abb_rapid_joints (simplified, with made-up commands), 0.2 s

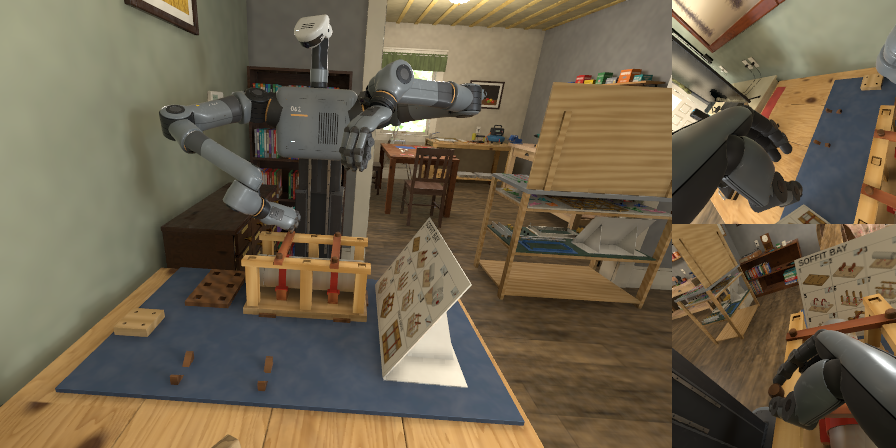R joints 62 56 -82 106 134 -62 -22, 328 -47 952, -81 0 -59, 11 98 -15, 5, tips 17 30 123, 25 60 125, 6 44 67, -13 41 60. L joints 67 86 -54 128 86 -58 27, 540 159 1191, 1 0 -100, -81 59 -1, 36, tips 17 -21 124, 26 -73 125, 6 -73 125, -15 -73 121. Torso joints 748. Base. Camera 1332 159 1322, -94 -5 -34, -7 100 5
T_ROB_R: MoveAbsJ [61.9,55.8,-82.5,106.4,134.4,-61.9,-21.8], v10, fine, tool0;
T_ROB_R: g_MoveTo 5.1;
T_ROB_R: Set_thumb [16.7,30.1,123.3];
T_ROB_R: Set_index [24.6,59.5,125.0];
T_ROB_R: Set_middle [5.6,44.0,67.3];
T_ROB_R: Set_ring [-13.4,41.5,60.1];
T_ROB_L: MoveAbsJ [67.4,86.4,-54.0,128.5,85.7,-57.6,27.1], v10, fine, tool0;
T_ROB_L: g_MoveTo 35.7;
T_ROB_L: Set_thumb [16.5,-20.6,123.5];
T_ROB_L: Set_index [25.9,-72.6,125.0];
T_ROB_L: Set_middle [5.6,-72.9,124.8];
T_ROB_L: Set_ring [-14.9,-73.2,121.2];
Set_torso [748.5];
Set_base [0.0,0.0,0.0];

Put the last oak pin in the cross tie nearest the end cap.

T_ROB_R: MoveAbsJ [64.0,50.2,-83.0,102.3,132.3,-69.0,-24.0], v150, fine, tool0;
T_ROB_R: g_MoveTo 0.0;
T_ROB_R: Set_thumb [17.8,34.1,122.3];
T_ROB_R: Set_index [24.6,55.2,123.7];
T_ROB_R: Set_middle [5.6,44.1,67.1];
T_ROB_R: Set_ring [-13.5,41.5,60.5];
T_ROB_L: MoveAbsJ [67.3,86.4,-54.0,128.4,85.8,-57.5,26.9], v10, fine, tool0;
T_ROB_L: g_MoveTo 35.9;
T_ROB_L: Set_thumb [17.0,-19.9,123.5];
T_ROB_L: Set_index [25.5,-72.6,125.0];
T_ROB_L: Set_middle [5.6,-73.0,124.8];
T_ROB_L: Set_ring [-15.1,-72.8,121.1];
